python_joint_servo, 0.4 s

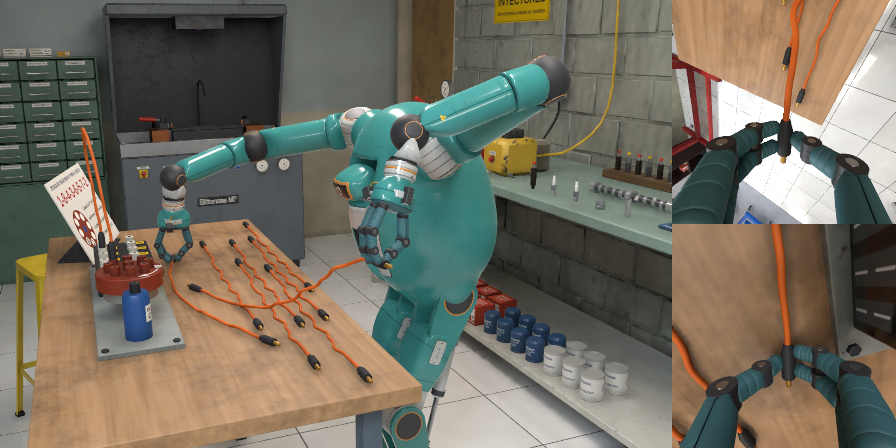R joints 78 50 -69 67 76 -84 48, 583 -298 20, 3 -14 -99, 97 -24 6, 9, tips 0 -9 144, 12 18 146, -12 18 146. L joints 66 136 -68 126 97 -52 31, 321 546 223, 35 22 -91, -89 -21 -40, 10, tips 0 15 145, 12 -12 147, -12 -12 146. Torso joints 471. Base. Camera 815 1664 595, -33 -91 -25, -94 35 -1
right.servo_j([1.368, 0.879, -1.211, 1.174, 1.329, -1.461, 0.838])
right.gripper.move(0.009)
right.move_thumb(0.000, -0.009, 0.144)
right.move_index(0.012, 0.018, 0.146)
right.move_middle(-0.012, 0.018, 0.146)
left.servo_j([1.150, 2.375, -1.183, 2.197, 1.685, -0.915, 0.545])
left.gripper.move(0.010)
left.move_thumb(0.000, 0.015, 0.145)
left.move_index(0.012, -0.012, 0.147)
left.move_middle(-0.012, -0.012, 0.146)
torso.move(0.471)
base.move(0.000, 0.000, 0.000)

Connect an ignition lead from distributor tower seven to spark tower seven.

right.gripper.move(0.013)
right.move_thumb(0.000, -0.012, 0.145)
right.move_index(0.012, 0.020, 0.146)
right.move_middle(-0.012, 0.020, 0.146)
left.servo_j([1.150, 2.375, -1.183, 2.196, 1.687, -0.915, 0.543])
left.gripper.move(0.000)
left.move_thumb(0.000, -0.004, 0.136)
left.move_index(0.012, 0.006, 0.139)
left.move_middle(-0.012, 0.004, 0.139)
